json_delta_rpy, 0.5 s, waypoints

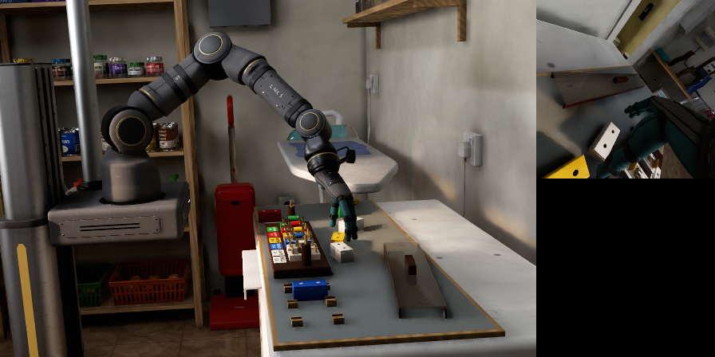R 499 -243 71, 1 0 -100, 21 -98 0, 81, tips 13 -10 103, 20 88 105, 5 89 105. Base. Camera 304 -1425 399, 5 98 -18, 100 -6 -4

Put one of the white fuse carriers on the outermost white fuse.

{"arm": {"position": {"x": -0.9, "y": -0.1, "z": -37.4}, "rotation": {"roll": -0.1, "pitch": 0.5, "yaw": 0.5}, "grip": 0.81, "thumb": {"thumb_x": -0.8, "thumb_y": 11.1, "thumb_z": 1.2}, "index": {"index_x": 0.0, "index_y": -10.4, "index_z": 0.1}, "middle": {"middle_x": 0.0, "middle_y": -11.6, "middle_z": 0.0}}}
